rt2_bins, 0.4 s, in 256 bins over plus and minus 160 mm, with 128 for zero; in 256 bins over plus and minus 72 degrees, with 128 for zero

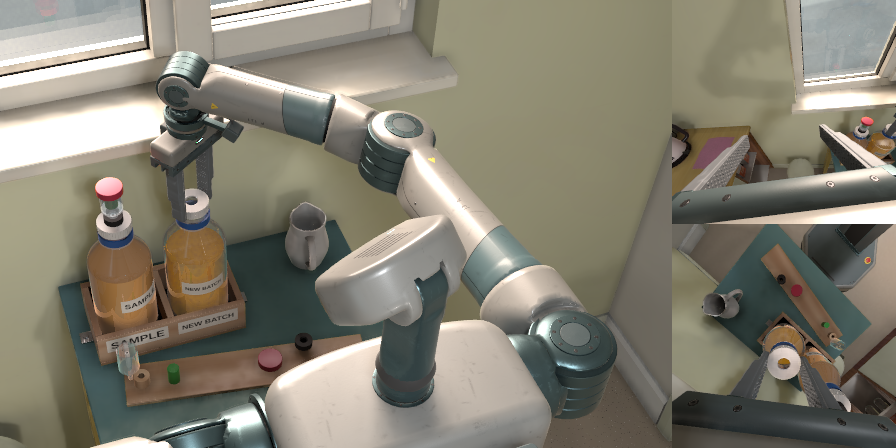R 708 77 283, 0 0 -100, -56 83 0, 55. L 478 518 625, 79 16 -59, 15 -99 -5, 128. Base. Camera -583 375 1598, 64 -28 -72, -36 -93 5

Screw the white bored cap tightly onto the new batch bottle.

0 129 128 128 128 128 46 165 128 128 128 128 128 128 0 128 128 128
